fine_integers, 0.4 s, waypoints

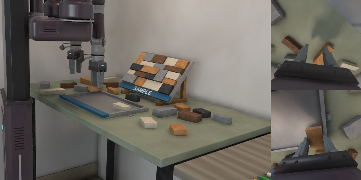R 254 138 60, 0 0 -100, -25 97 0, 48. L 223 449 79, 0 0 -100, 79 61 0, 50. Base. Camera -269 -1453 413, 41 89 -22, 91 -41 5
25436,13765,6042,3957,-31158,60,4829,22257,44930,7902,-13892,-28177,-8,5024,0,0,0

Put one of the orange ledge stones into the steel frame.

25535,13974,5544,3972,-31185,-40,3500,22259,44850,7933,-13890,-28174,-19,5024,6,0,1
